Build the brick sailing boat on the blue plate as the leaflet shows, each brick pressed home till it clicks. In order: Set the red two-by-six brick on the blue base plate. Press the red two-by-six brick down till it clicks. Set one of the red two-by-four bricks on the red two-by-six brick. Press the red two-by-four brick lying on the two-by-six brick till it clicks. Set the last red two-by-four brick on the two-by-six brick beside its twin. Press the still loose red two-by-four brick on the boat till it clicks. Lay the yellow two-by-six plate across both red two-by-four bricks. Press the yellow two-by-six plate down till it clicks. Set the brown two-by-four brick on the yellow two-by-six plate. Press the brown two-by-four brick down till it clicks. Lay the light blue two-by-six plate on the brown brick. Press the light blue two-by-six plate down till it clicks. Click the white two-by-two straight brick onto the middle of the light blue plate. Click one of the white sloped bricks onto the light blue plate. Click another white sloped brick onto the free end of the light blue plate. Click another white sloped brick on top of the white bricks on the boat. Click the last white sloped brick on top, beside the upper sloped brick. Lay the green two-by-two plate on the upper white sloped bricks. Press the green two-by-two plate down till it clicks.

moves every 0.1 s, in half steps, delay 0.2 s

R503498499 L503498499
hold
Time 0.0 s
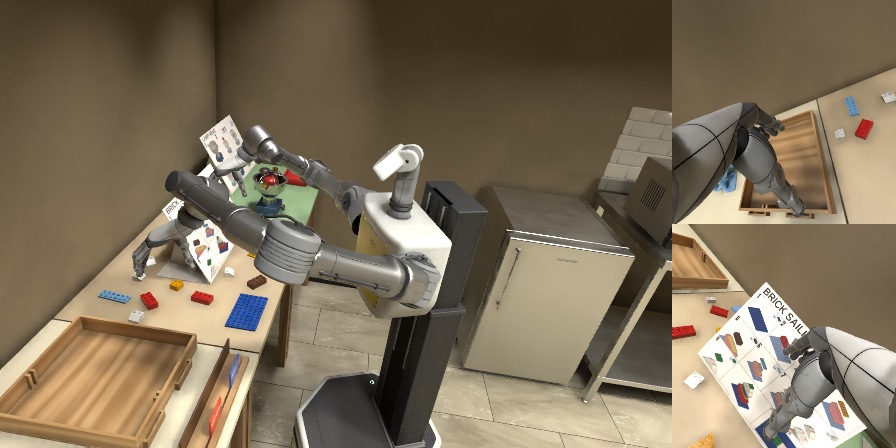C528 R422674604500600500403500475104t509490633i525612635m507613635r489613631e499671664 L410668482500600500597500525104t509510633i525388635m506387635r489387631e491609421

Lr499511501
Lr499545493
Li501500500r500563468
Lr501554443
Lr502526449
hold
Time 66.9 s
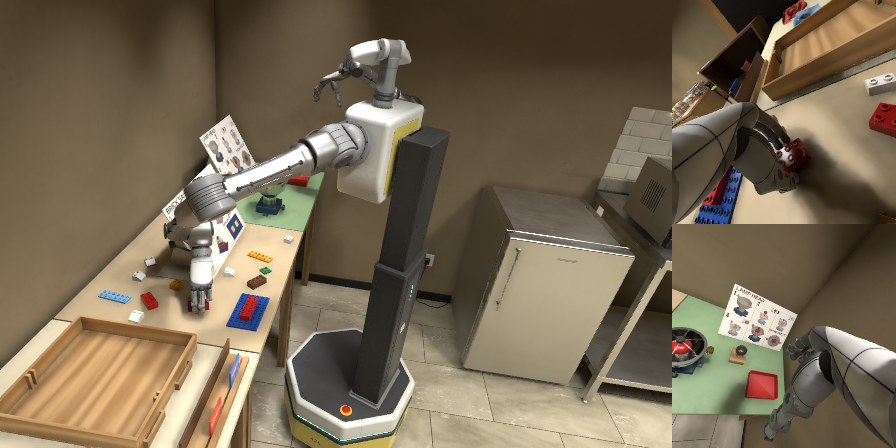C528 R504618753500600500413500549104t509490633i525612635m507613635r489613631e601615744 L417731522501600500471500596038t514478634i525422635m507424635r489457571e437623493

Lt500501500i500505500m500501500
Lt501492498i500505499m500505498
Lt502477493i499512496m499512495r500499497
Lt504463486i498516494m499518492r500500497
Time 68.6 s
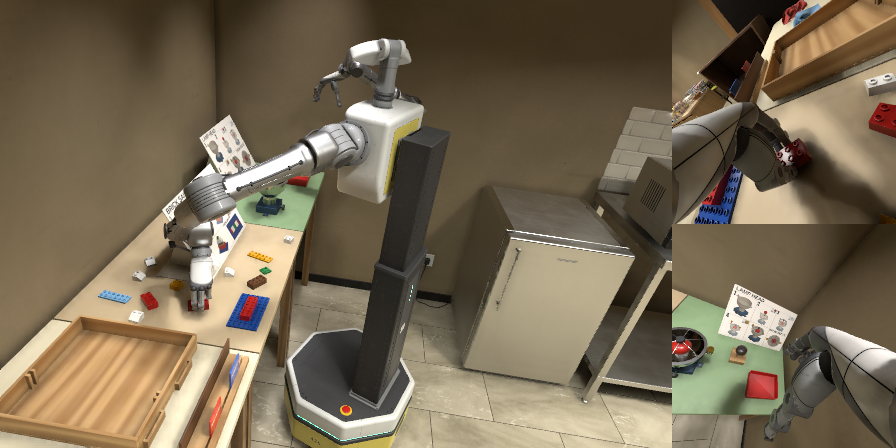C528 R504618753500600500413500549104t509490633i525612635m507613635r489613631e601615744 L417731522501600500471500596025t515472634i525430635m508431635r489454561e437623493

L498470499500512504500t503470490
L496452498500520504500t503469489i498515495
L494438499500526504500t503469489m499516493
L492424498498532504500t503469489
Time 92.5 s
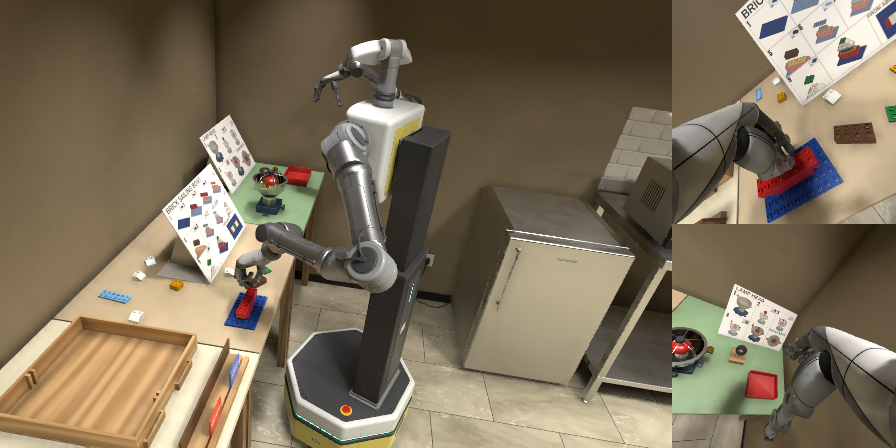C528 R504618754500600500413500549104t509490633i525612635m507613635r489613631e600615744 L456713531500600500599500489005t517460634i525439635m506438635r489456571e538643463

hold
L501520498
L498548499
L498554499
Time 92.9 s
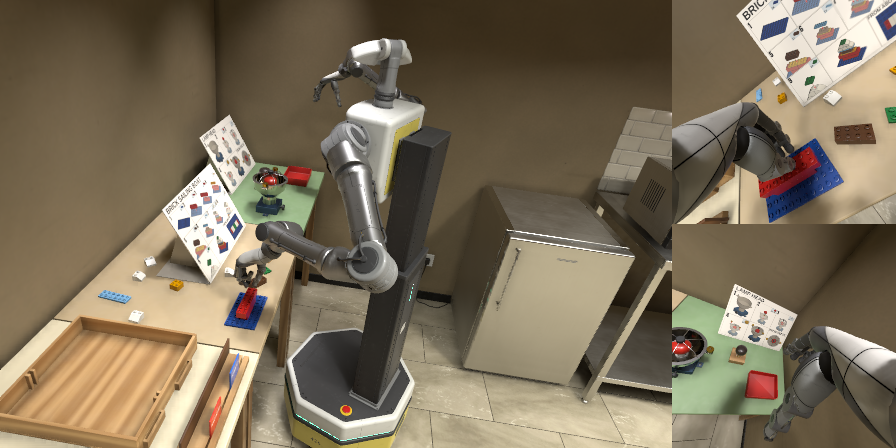C528 R504618753500600500413500549104t509490633i525612635m507613635r489613631e600615744 L456714531500600500599500489006t517461634i525439635m506438635r489456571e538643464

L500538500
L504530497
L506538496i501497501m501498501
L507540495i502496502m501497502
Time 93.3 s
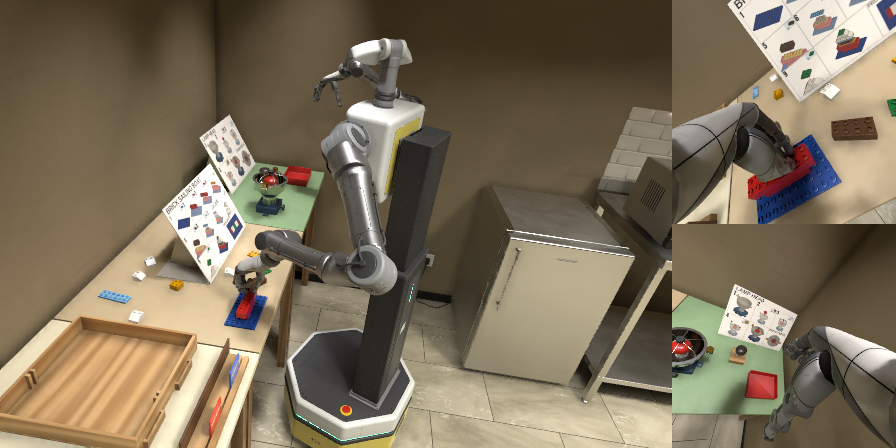C528 R504618754500600500413500549104t509490633i525612635m507613635r489613631e600615744 L455720531498600500599502488005t516462635i524442634m506441634r489456571e538647466

L509540496t501497499i502494503m501496503
Lm501495503
Lt501496499i503493504m501494504
L509528496t501495499i503492504
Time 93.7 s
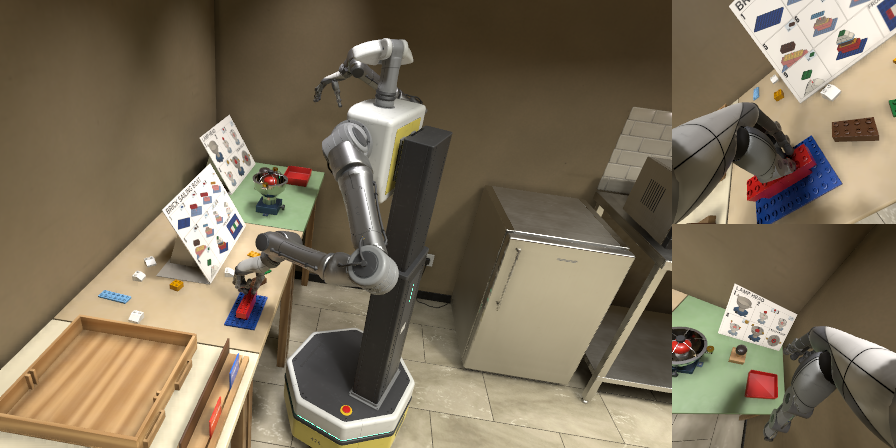C528 R504618754500600500413500549104t509490633i525612635m507613635r489613631e600615744 L455721531497600500599503489005t516463635i524442633m507442633r489456571e539647466

L509512496t501494499i504491505m501493505
L506504496i504490504m500493504
L504502497m500494503
L501496498t500501500i502491502
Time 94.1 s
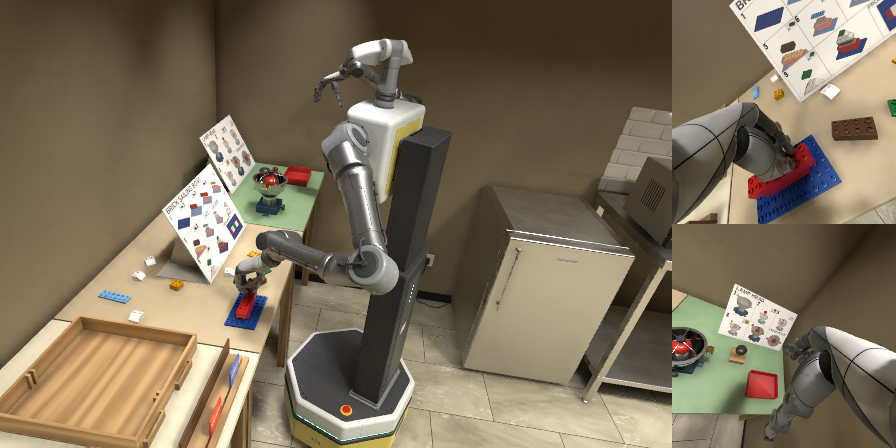C528 R504618753500600500413500549104t509490633i525612635m507613635r489613631e600615744 L456720531499600500599501489003t517459634i526440636m507438636r489456571e539646465

L501488498t500503501
L500472500i498503499e498490495
L501460498i498506498m500503498
L501466498i498506498m500504498
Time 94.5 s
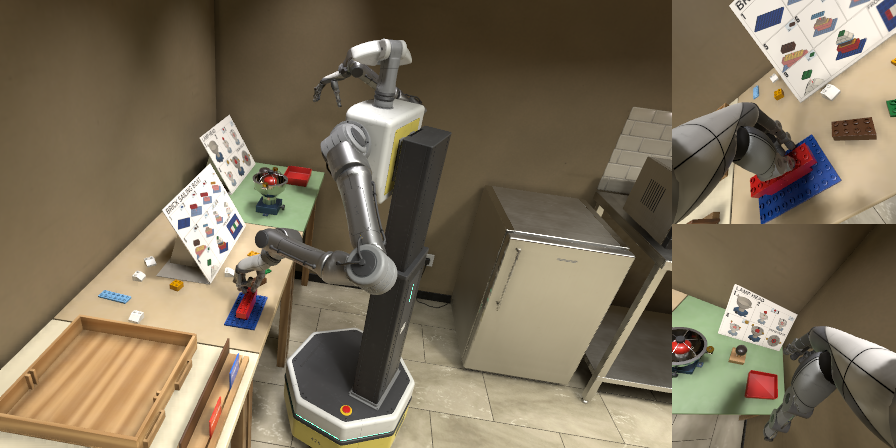C528 R504618754500600500413500549104t509490633i525612635m507613635r489613631e600615744 L456718531500600500599500489011t517460634i528432638m507434638r489456571e538645465

L503484499
Lm500502499
hold
hold
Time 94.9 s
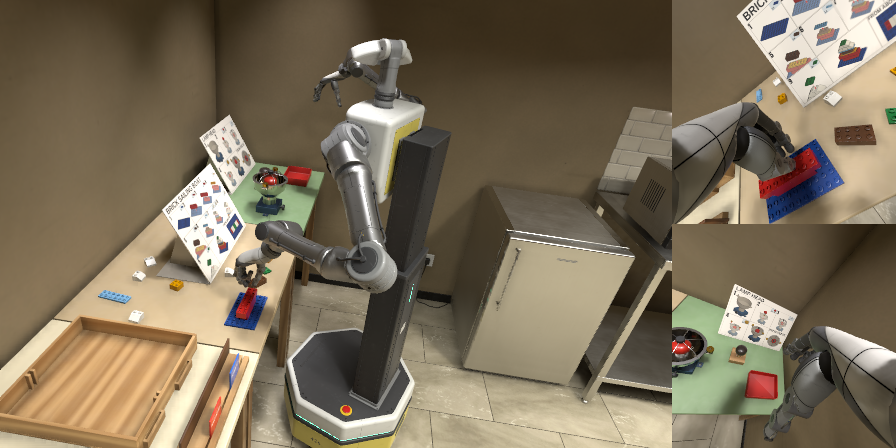C528 R504618754500600500413500549104t509490633i525612635m507613635r489613631e600615744 L456713531500600500599500489007t517461635i526438636m507438636r489456571e538643464

hold
Li500499500
Lt499507501i500490502m499505496
Lt496523502i498473503m498516480
Lt493539500i495460501m499518460
Lt494540498i492461497m500509455
Lt496529496i493476495m501499467
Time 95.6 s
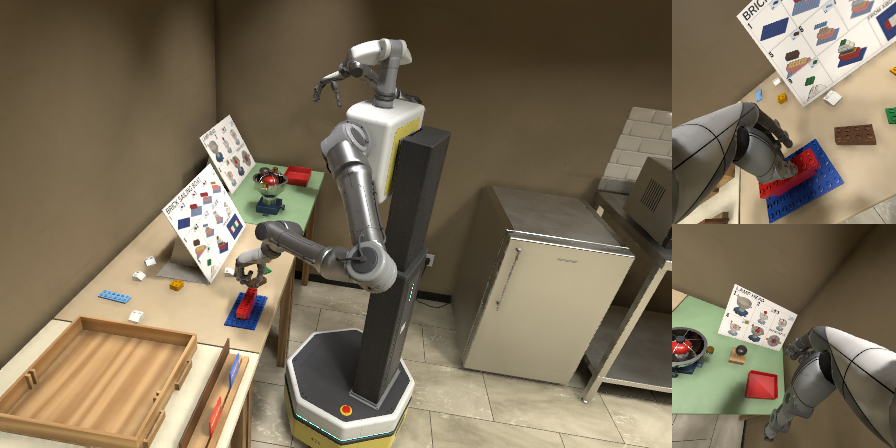C528 R504618753500600500413500549104t509490633i525612635m507613635r489613631e600615744 L456713531500600500599500489032t513482637i524412639m505454614r489456571e538643464

Li495490497
Lm501498495
hold
L501494498t501496500i500502500
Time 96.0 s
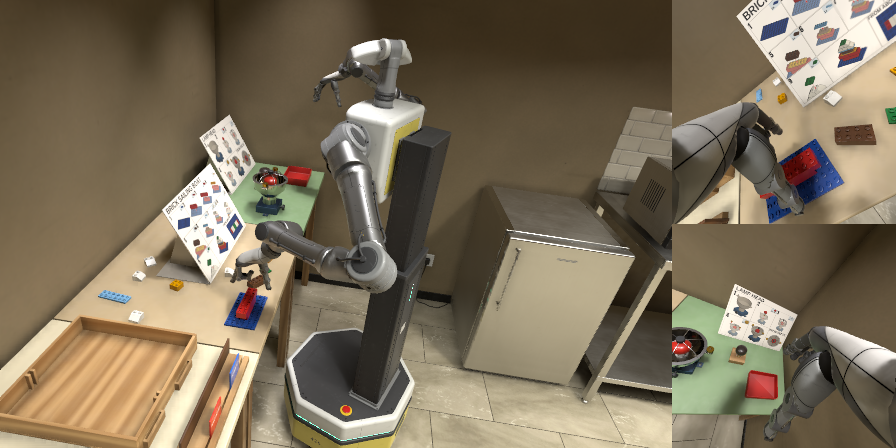C528 R504618753500600500413500549104t509490633i525612635m507613635r489613631e600615744 L456713531500600500599500489072t509510633i517390635m506453581r489456571e538643463

L501476503500504500500t501492501i500506501
L501464507500512500500t502490500i500508500
L500464513500520500500t502490500i500506499
L498474521502526501500t502490499
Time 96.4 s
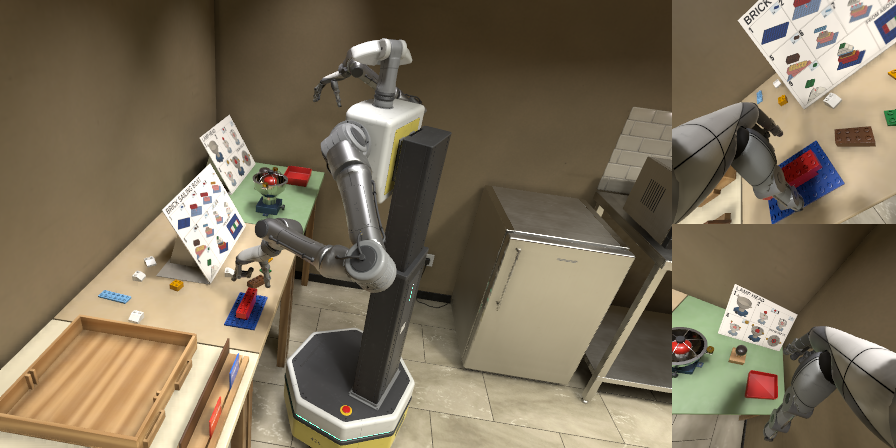C528 R504618753500600500413500549104t509490633i525612635m507613635r489613631e600615744 L456710532500600500599500487063t510504634i516397637m507453581r489456571e537642463

L498488535502532501500t502490496i500505499
L498498544501536498500t503489493i500508496
L497504550501540498500t503490490i500510493
L496508552500540500500t502492493i500510490
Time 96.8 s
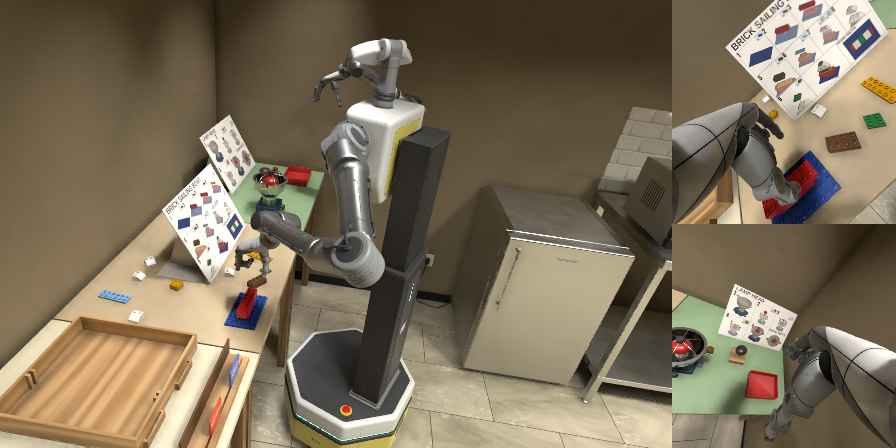C528 R504618753500600500413500549104t509490633i525612635m507613635r489613631e600615744 L455705538500600500594500467046t512491631i516404635m507453581r489456571e528635458

L495512554502540501500t501497496i500509492e425502502
L497514555503538499500t501498498i500504495
L499514555503538499500i500503498
L498514557500540500500
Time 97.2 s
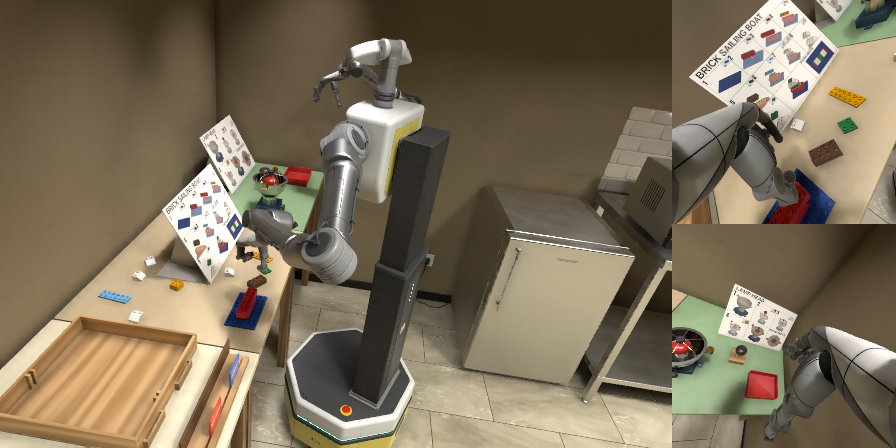C528 R504618753500600500413500549104t509490633i525612635m507613635r489613631e600615744 L454708550500600500580500440030t514482623i517418624m507453581r489456571e508634457

L497514559501540498500t500498500
L495514558503540499500t499499502i500503499m500500499e398494524
L495514558503540499500t500501501i500501500e385482532
L496514556503540499500t500499500i500501500e383476537
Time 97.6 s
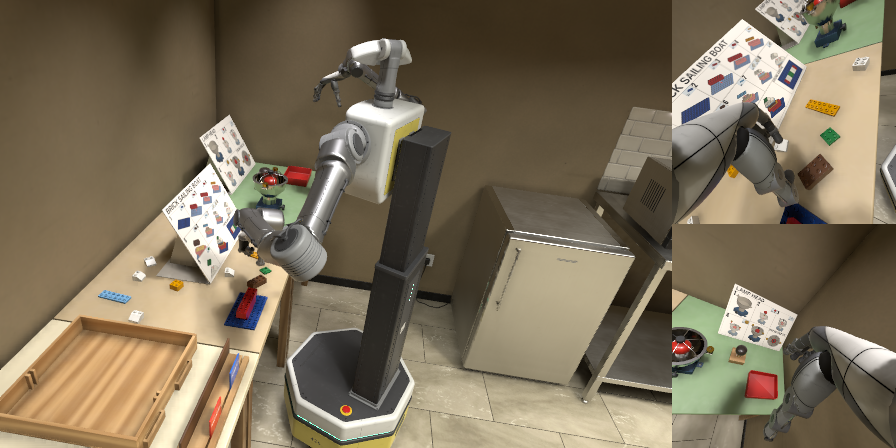C528 R504618753500600500413500549104t509490633i525612635m507613635r489613631e600615744 L454711561500600499562499422028t515480622i517419623m507453581r489456571e494635460

L498514557501538498500t500494498i500505499m500500498r500500498e384480547
L499514555501538498500t501489497i502510497m500500496r500500497e392484553
L497512555501538498500t500500499i500498501m500500501r500500501e399484558
L496512556503538499500t499504501r500500502e390472570
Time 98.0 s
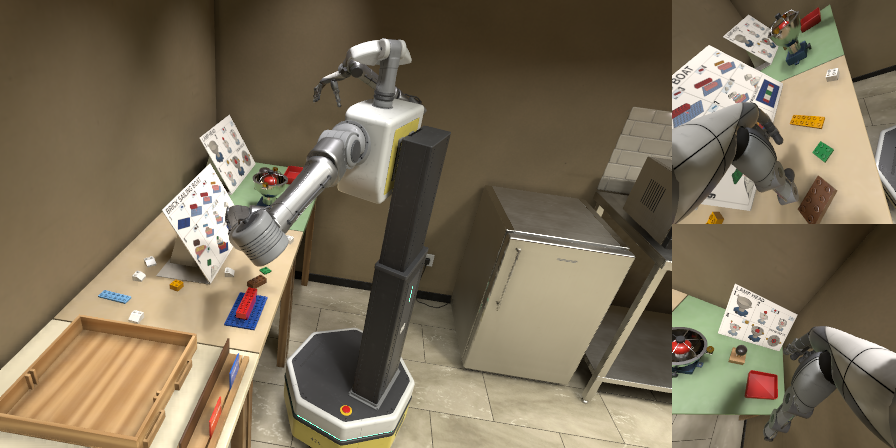C528 R504618753500600500413500549104t509490633i525612635m507613635r489613631e600615744 L453714574500600500535500406020t515475621i517425622m507453578r489456570e466632470

L499512555503538499500i499493502e378454586
L498512553501536498500e375442600
L496512552501536498500e379436614
L497512550501536498500e387434629
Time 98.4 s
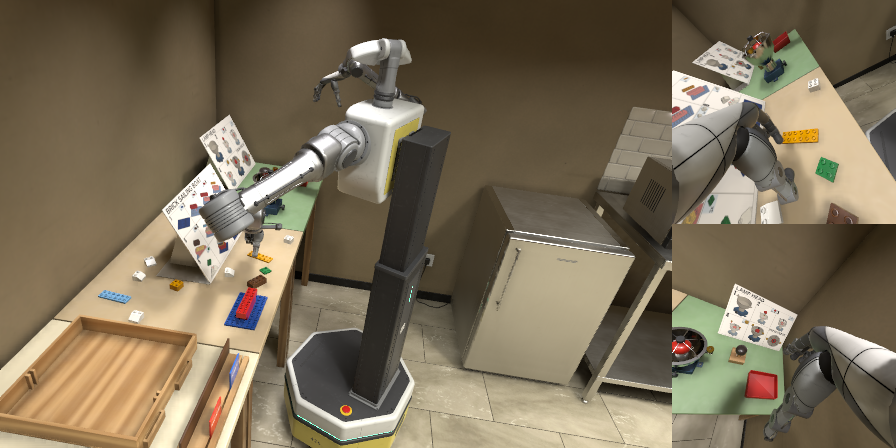C528 R504618753500600500413500549104t509490633i525612635m507613635r489613631e601615744 L452717584500600500512500401027t515479622i517420624m507453580r489456572e449627481

L500512549499536497500e395428646
L500512549498538499500e403422668
L498510544497536501500e423424670
L497506532497532501500
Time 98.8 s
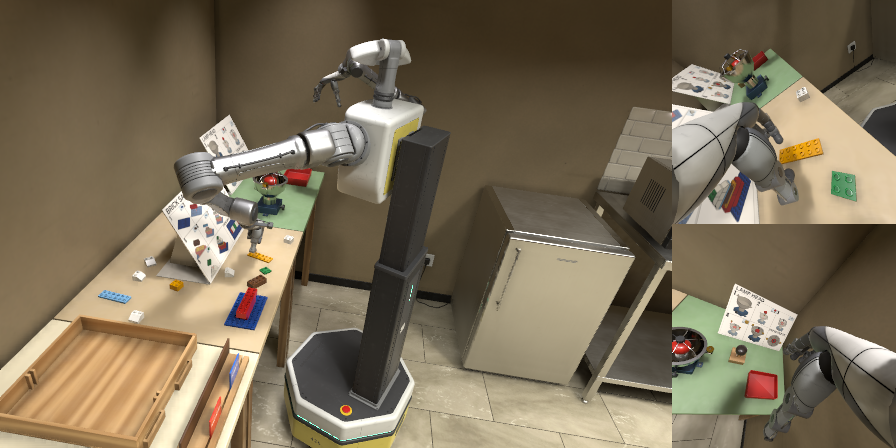C528 R504618753500600500413500549104t509490633i525612635m507613635r489613631e601615744 L451720595501600501487501401027t515479622i517420624m507453580r489456572e427615505

L498504521498526499500
L500504513500522500500
L501502507500514500500
hold
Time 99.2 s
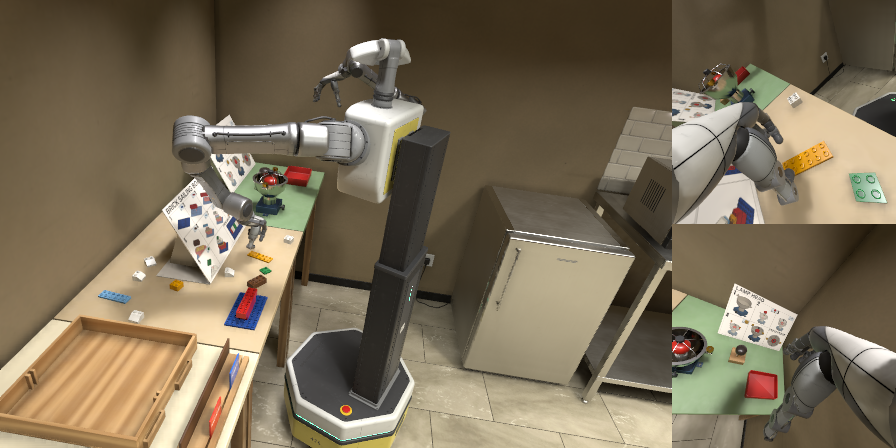C528 R504618754500600500413500549104t509490633i525612635m507613635r489613631e601615744 L450721602500600500465500406027t515479622i517420624m507453580r489456572e414600539

hold
hold
L518516491498502499500
L530534486498504499500
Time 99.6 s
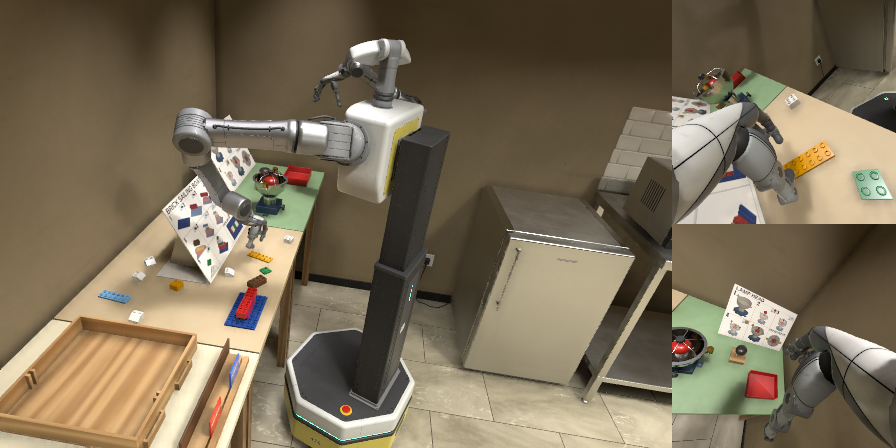C528 R504618754500600500413500549104t509490633i525612635m507613635r489613631e601615744 L450722602500600500462500407027t515479622i517420624m507453580r489456572e414599542

L523548489500504500500
L510550494
L504542497
L501530498
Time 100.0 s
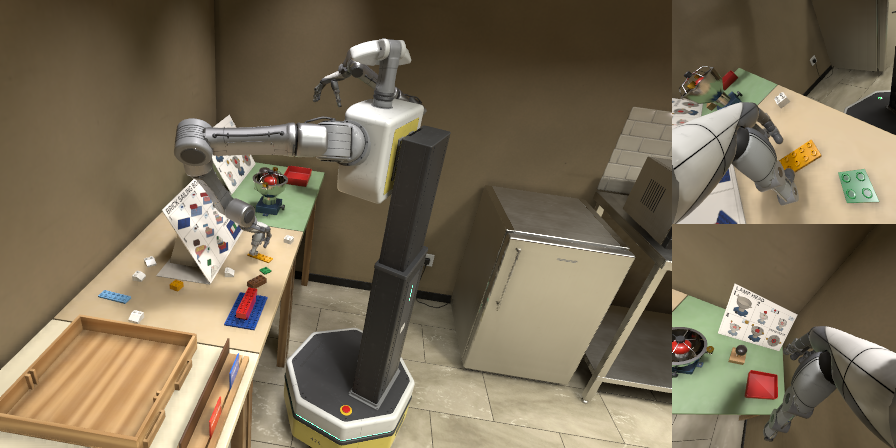C528 R504618754500600500413500549104t509490633i525612635m507613635r489613631e601615744 L454730601501600499460500408027t515479622i517420624m507453580r489456572e414608542

L501514498
hold
L502500496
hold
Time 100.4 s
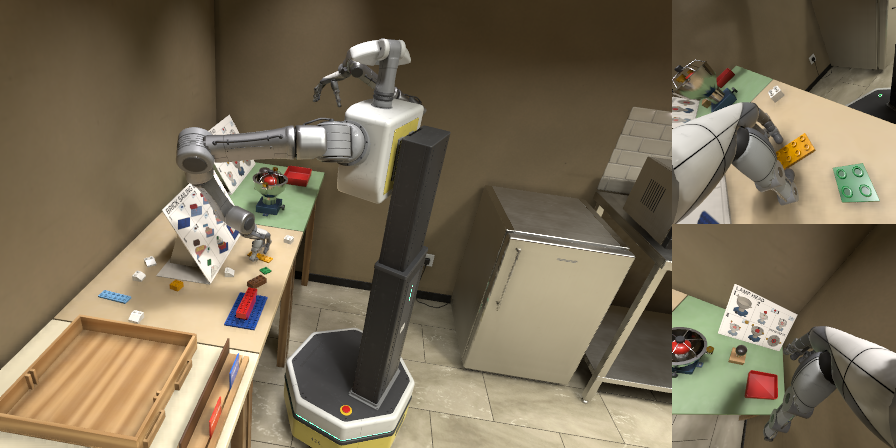C528 R504618754500600500413500549104t509490633i525612635m507613635r489613631e601615744 L454734601501600500460500408027t515479622i517420624m507453580r489456572e415612542

Lt500498500i500502500
Lt501494500i500505500
L501498498
Lt501495500i501505500
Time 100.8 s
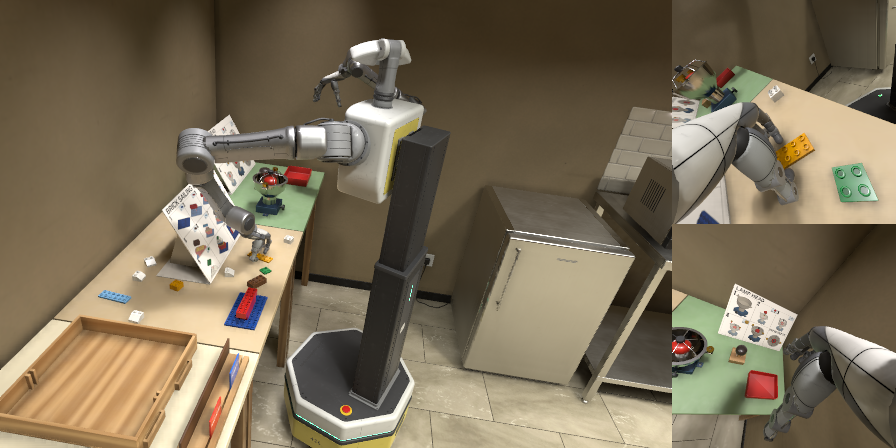C528 R504618754500600500413500549104t509490633i525612635m507613635r489613631e601615744 L454735601501600500460500408024t515478622i517422624m507453580r489456572e415612542

Lt501495500i501505500
Lt501495500i501505500
Lt501495500i500505500
Lt500499500i500501500
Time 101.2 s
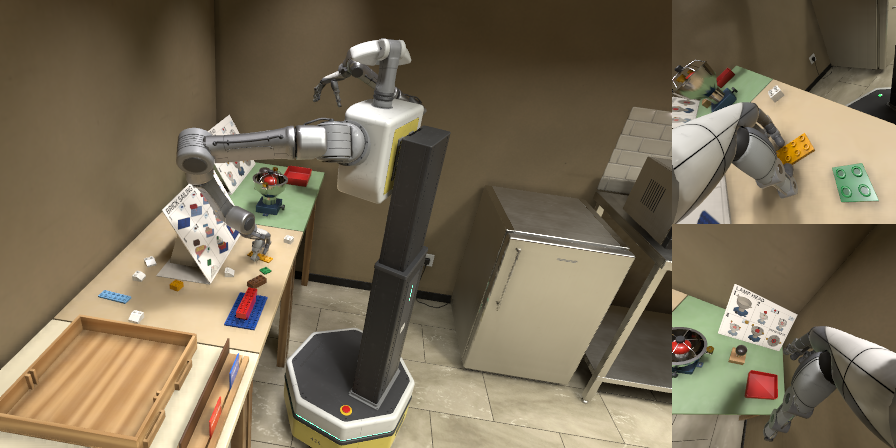C528 R504618754500600500413500549104t509490633i525612635m507613635r489613631e601615744 L454735601501600500460500408014t516471622i518428624m507453580r489456572e415612542

Lt500497499i500503499m500500499r500500499
L501502498t501495498i501504498m500500496r500500497
Li501505498
Lm500500497r500500497
Lm500500497r500500497
Lm500500497r500500497
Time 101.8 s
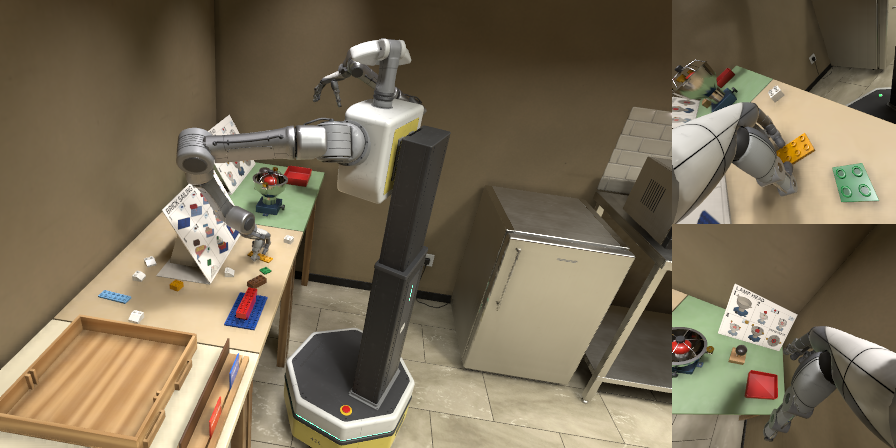C528 R504618754500600500413500549104t509490633i525612635m507613635r489613631e601615744 L454735601501600500460500408013t516470622i518429623m507453577r489456569e415612542

Lm500500497r500500497
Lm500500497r500499497
hold
hold
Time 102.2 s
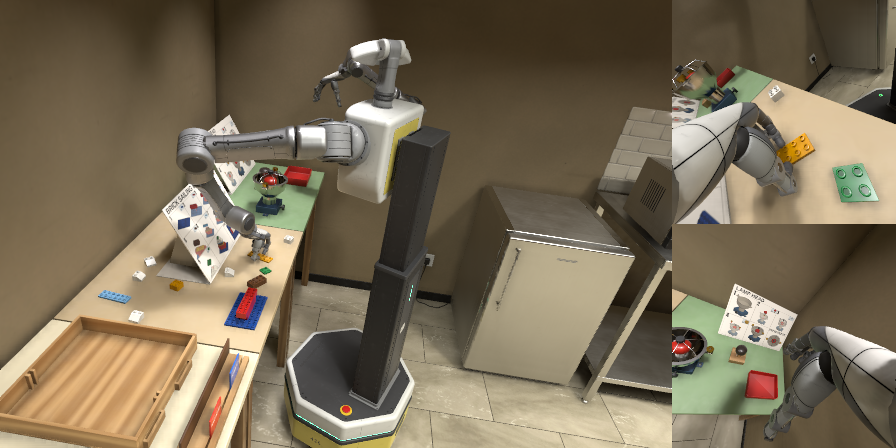C528 R504618754500600500413500549104t509490633i525612635m507613635r489613631e601615744 L454735601501600500460500408013t516470622i518429623m507452574r489456566e415612542

L501492498
L502482496
L503474495500496500500
L502468492500492500500
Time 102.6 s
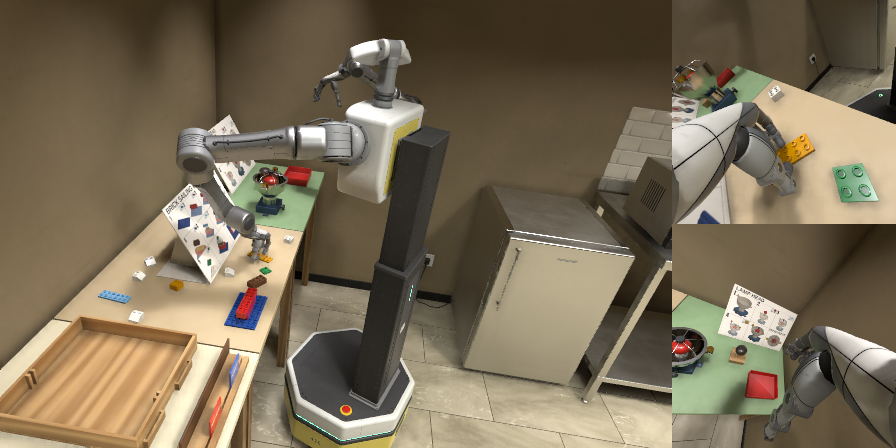C528 R504618754500600500413500549104t509490633i525612635m507613635r489613631e601615744 L454734601501600500460500408013t516470622i518429623m507452572r489455564e415611541

L502468487500486500500
L504470479501480498500e513500435
L502474470501474498500e520504421
L500478464501470498500e529512407
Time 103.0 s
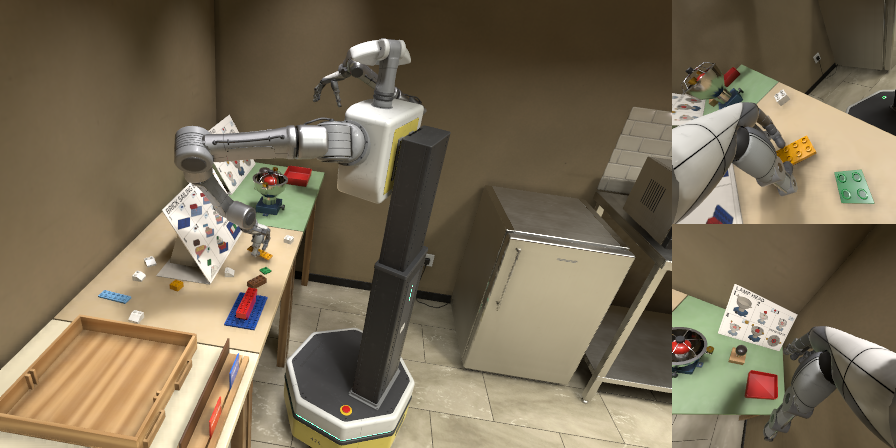C528 R504618754500600500413500549104t509490633i525612635m507613635r489613631e601616744 L455728599501600499467499406013t516470622i518429623m507452572r489455564e417610530

L501482458499470497500e538518398
L501484453501470498500e544518399
L500486451501470498500e551516400
L500488451501470498500e553514408
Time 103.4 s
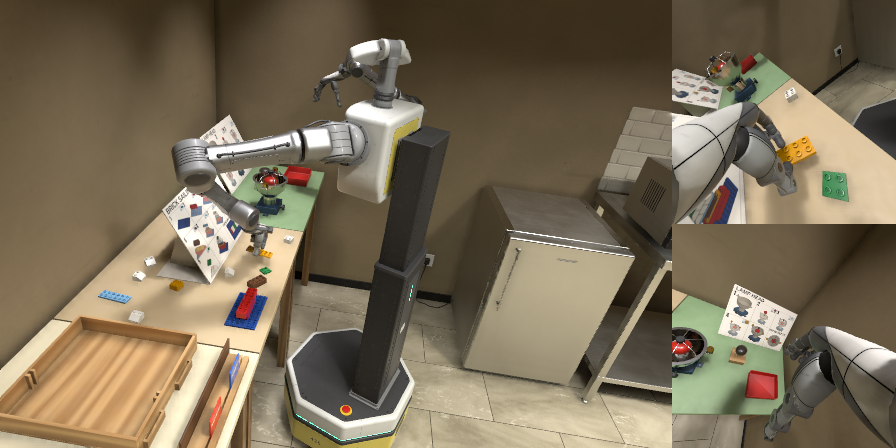C528 R504618754500600500413500549104t509490633i525612635m507613635r489613631e601616744 L455724593502600499485500401013t516470622i518429623m507452572r489455564e422612515

L500488451501470498500e554508415
L500490451503470499500e558508422
L501490449501468498500
L501490449501468498500
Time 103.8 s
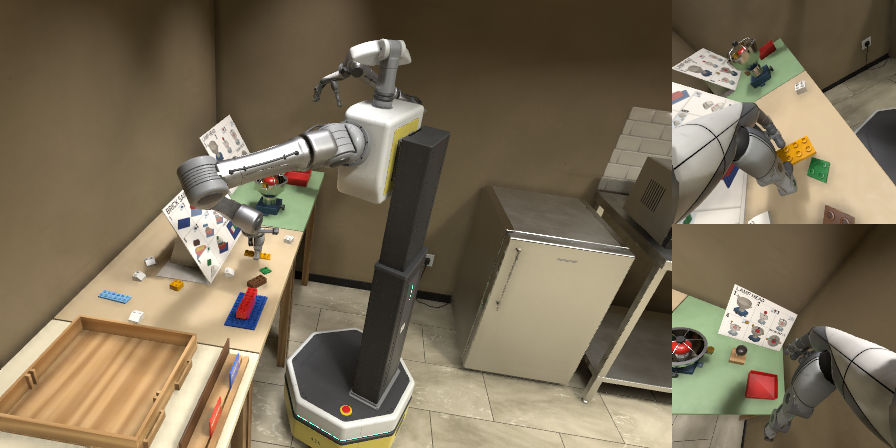C528 R504618753500600500413500549104t509490633i525612635m507613635r489613631e601615744 L455721582504600500509500400013t516470622i518429623m507452572r489455564e436614492

L500490451503470499500
L501490449503470499500e559496445
L501490449501470498500e559492445
L501490449500470500500e559492449
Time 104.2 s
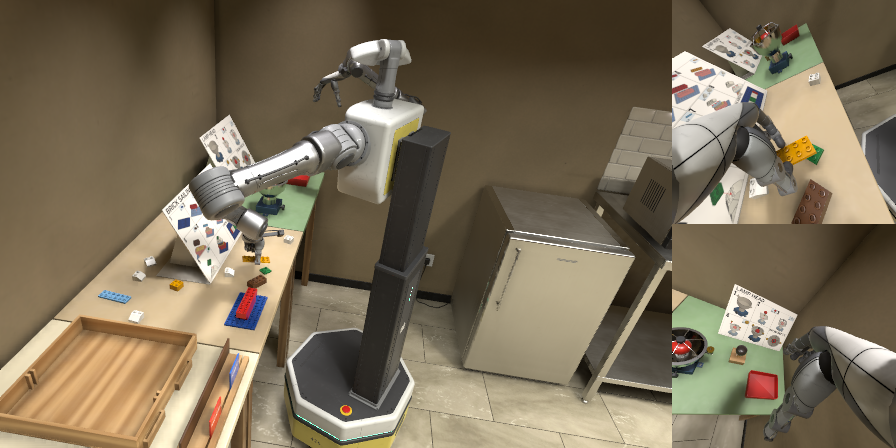C528 R504618753500600500413500549104t509490633i525612635m507613635r489613631e601615744 L454719573505600502529501404013t516470622i518429623m507452572r489455564e445614482

L503490450502470501500e561494455
L502490452503470499500e558492460
L501490449501468498500e560490461
L501492449501468498500e563490460
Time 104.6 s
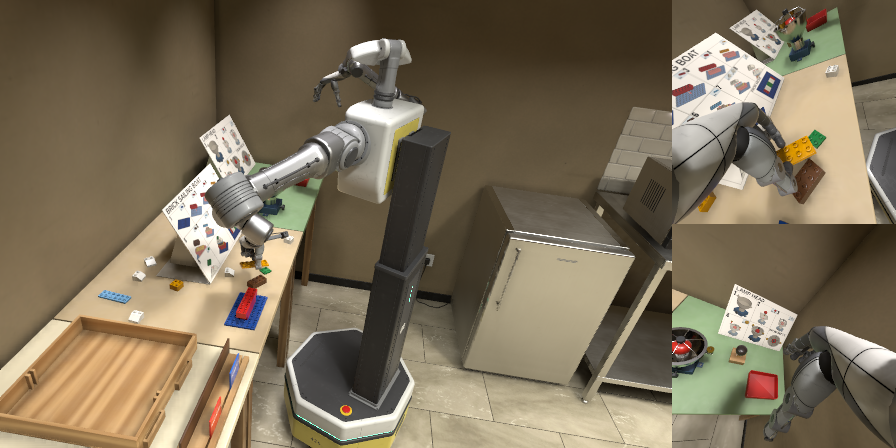C528 R504618753500600500413500549104t509490633i525612635m507613635r489613631e600615744 L455717561506600505551501414013t516470622i518429623m507452572r489455564e460611469

L503492450502470501500e573496458
L503492450502470501500e579500459
L503490450502468501500e581502465
L503490450502468501500e582500467
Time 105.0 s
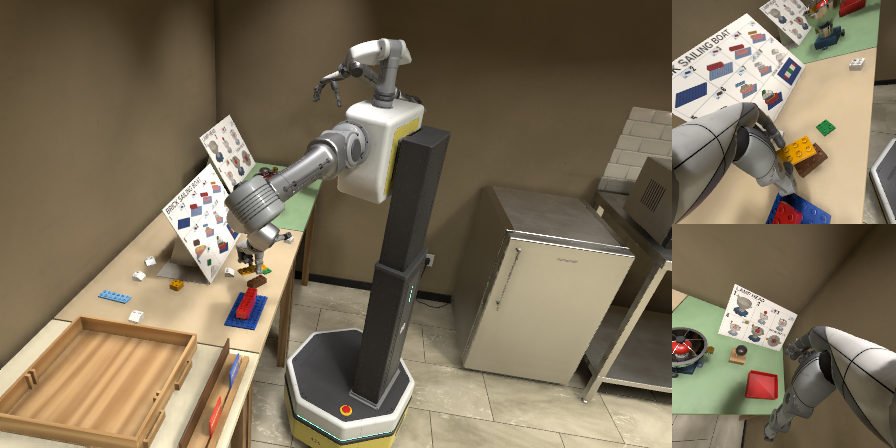C528 R504618753500600500413500549104t509490633i525612635m507613635r489613631e601615744 L454715553506600507567501425013t516470622i518429623m507452572r489455564e470609463

L502492452500470500500e580504471
L500492451501470498500e583504473
L500494451503470499500e585508478
L502494452502468501500e587514484
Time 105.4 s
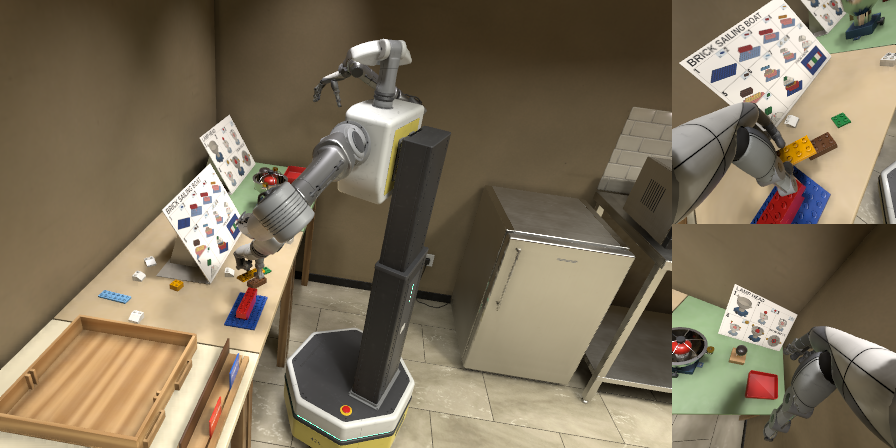C528 R504618753500600500413500549104t509490633i525612635m507613635r489613631e600615744 L455713541505599509583501444013t516470622i518429623m507452572r489455564e491608455

L504496453502468501500e593518484
L503498454502468501500e592524491
L503502459502470501500e594534496
L502508465502472501500e590544503
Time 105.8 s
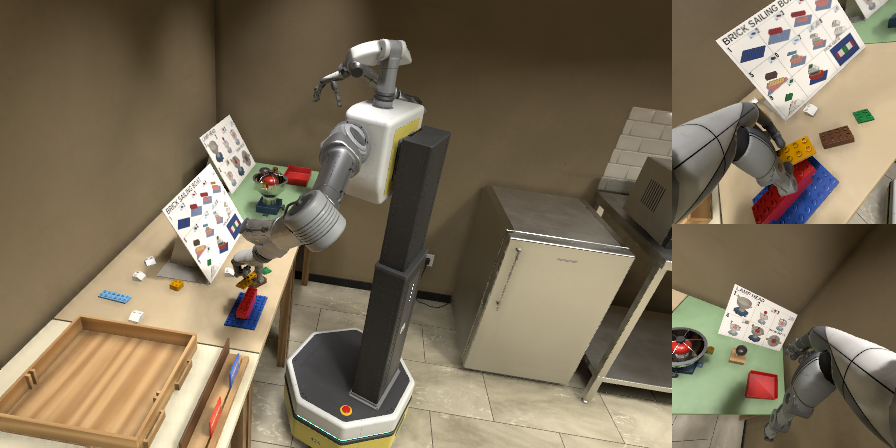C528 R504618753500600500413500549104t509490633i525612635m507613635r489613631e600615744 L455711531503599512593502464013t516470622i518429623m507452572r489455564e509611452

L503518472502474501500e586558512
L503528481500478500500e577566517
L501532489500486500500e562566520
L501530494500492500500e546554519
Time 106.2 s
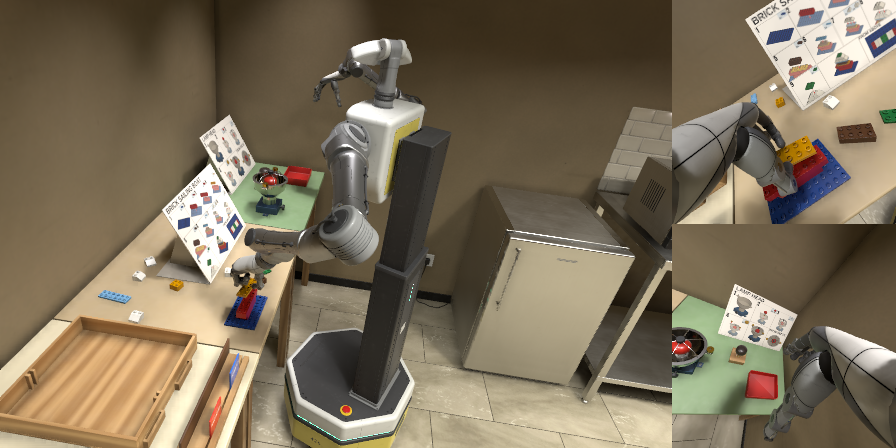C528 R504618753500600500413500549104t509490633i525612635m507613635r489613631e600615744 L455713525501599514598502481013t516470622i518429623m507452572r489455564e522618453

L502520496
hold
L501500498499500502500
hold
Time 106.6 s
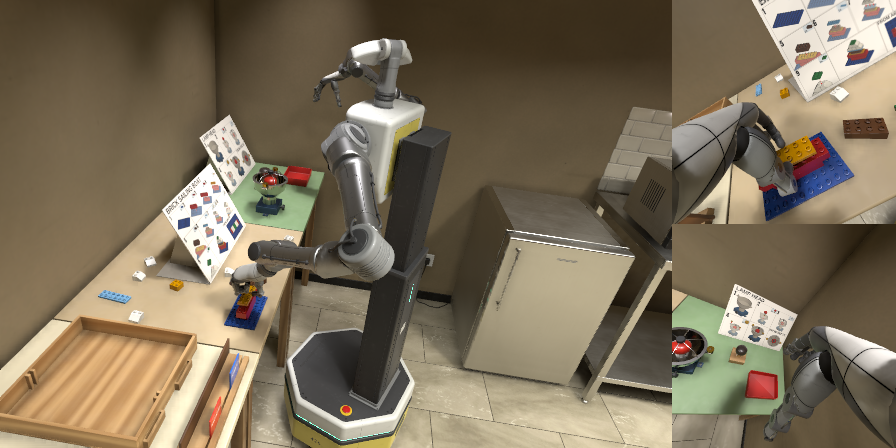C528 R504618753500600500413500549104t509490633i525612635m507613635r489613631e600615744 L455719524500599514599502488013t516470622i518429623m507452572r489455564e532628456

hold
L502506501503498499500
L502512501503494499500e520524510
L502512501e525528513
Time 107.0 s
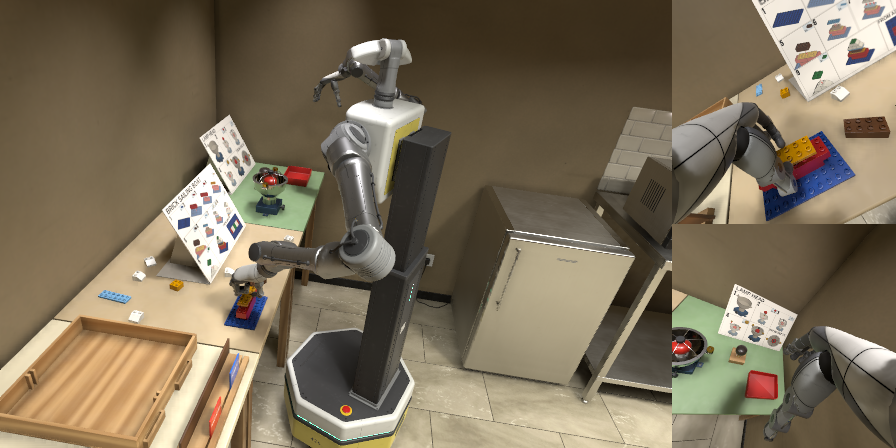C528 R504618753500600500413500549104t509490633i525612635m507613635r489613631e600615744 L455719524499599513599502488013t516470622i518429623m507452572r489455564e532629457

L503506499e521520511
L501506498e515516510
L501508498e513516509
L500506500502500501500e506510505
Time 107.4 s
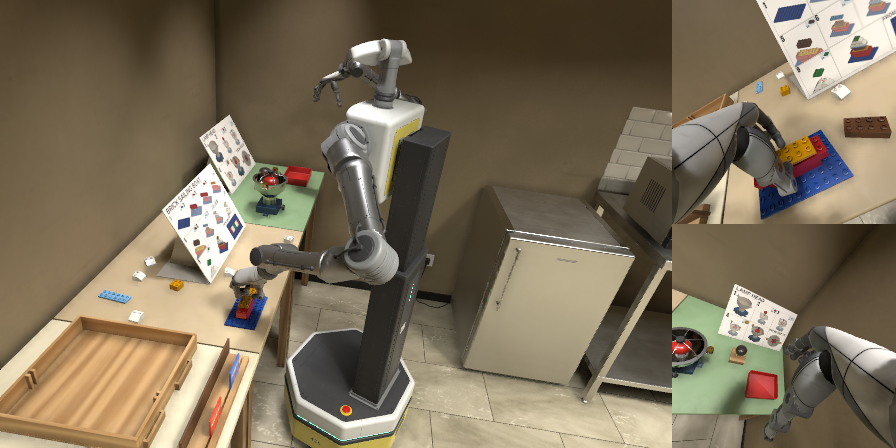C528 R504618753500600500413500549104t509490633i525612635m507613635r489613631e600615744 L455721524499599514600502491013t516470622i518429623m507452572r489455564e536633459

Le504504502
hold
hold
L501500498t500497500i500502500e505504503
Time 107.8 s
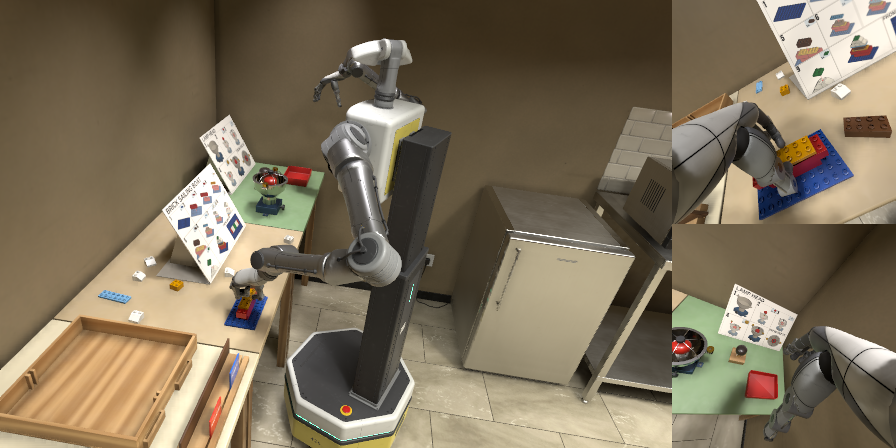C528 R504618753500600500413500549104t509490633i525612635m507613635r489613631e600615744 L455722524499599515600502491013t516470622i518429623m507452572r489455564e538635460

L501498498t500499500i500500501e512508506
Lt500501500i500499500e514510507
hold
L503498499t500502500i500498500
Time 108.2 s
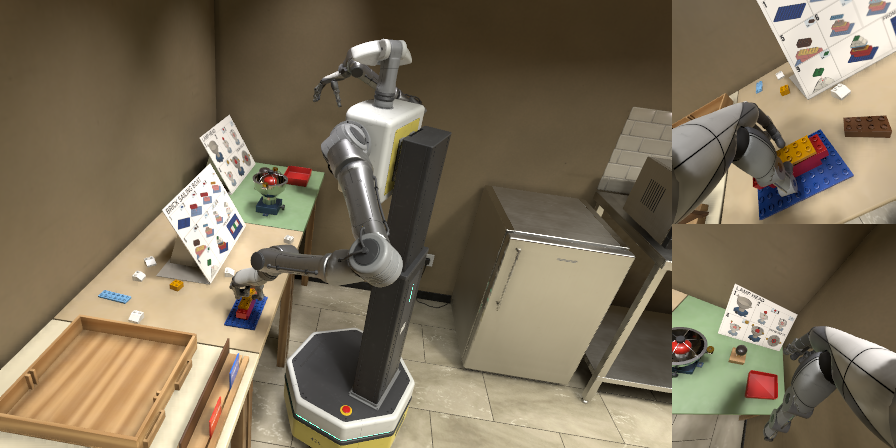C528 R504618753500600500413500549104t509490633i525612635m507613635r489613631e600615744 L455722524499599515600502491013t516470622i518429624m507452572r489455564e540636461

L501496498t500503500i500497500m500500501r500500501
L499492497493500501500t499505500i499494500m500501504r500501504
L499490497485500499500m500500506r500501506
L500490496479498498500m500500506r500501505e508528515
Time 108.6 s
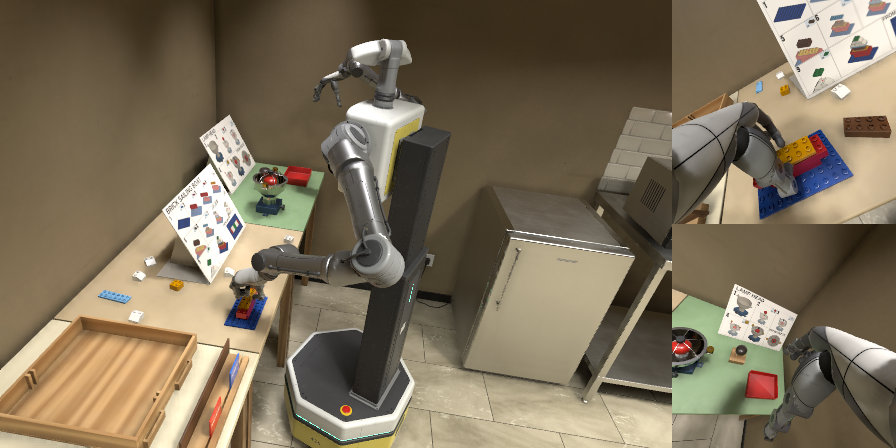C528 R504618753500600500413500549104t509490633i525612635m507613635r489613631e600615744 L455722524499599515600502491017t516473622i518427624m507453572r489455564e540637461

L500490496480498499500m500500504r500500504e505528516
L499494497487500500500m500500503r500500502
hold
hold
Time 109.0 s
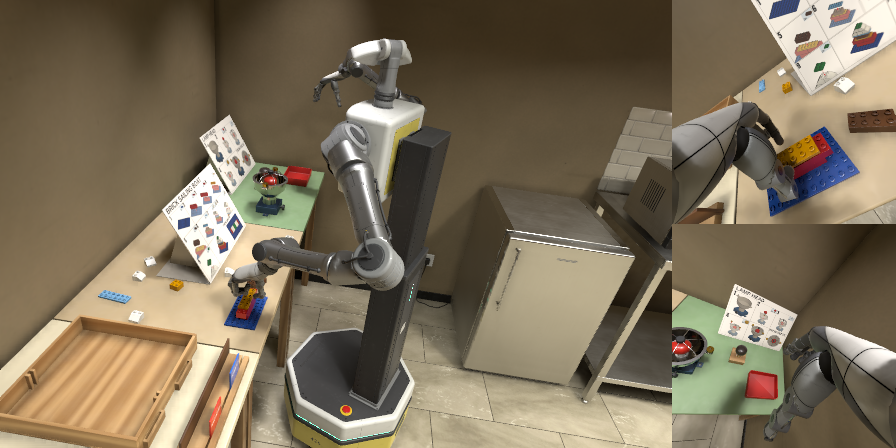C528 R504618753500600500413500549104t509490633i525612635m507613635r489613631e600615744 L455720523500600502600500492022t515476622i517422624m507453579r489456570e541641463

hold
Lt500497500i500503500
Lt501493500i501507500
Lt502490500i501510500
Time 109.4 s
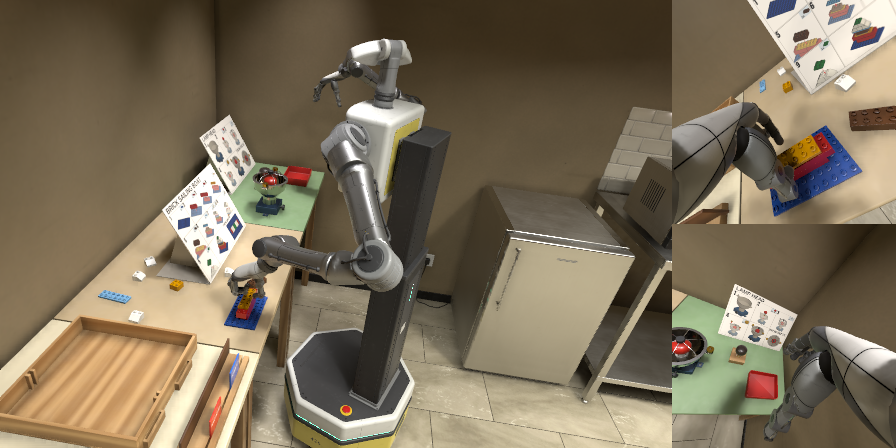C528 R504618753500600500413500549104t509490633i525612635m507613635r489613631e600615744 L454720523500600500600500491022t515476622i517422624m507453580r489456571e541641463

Lt502489500i501511500
L502500496t500499500i500502500
Lt500493498i501507497m500500499r500500499
Lt500499500i500501500m499500500r500500501
